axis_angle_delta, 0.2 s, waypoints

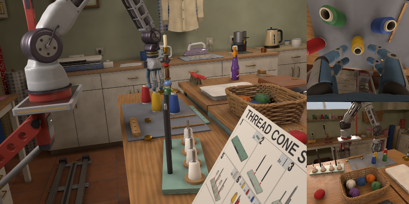R 667 268 140, 0 0 -100, 20 -98 0, 47, tips 18 -32 146, 18 32 146, -18 31 146, -18 -32 146. Base. Camera 500 -1141 458, 10 96 -27, 99 -13 -8

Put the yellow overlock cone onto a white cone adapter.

position: 0.0 0.0 -0.4; gripper: 4.7; index: 0.0 0.0 0.0; middle: 0.0 0.0 0.0; ring: 0.0 0.0 0.0
base: 0.0 0.0 0.0
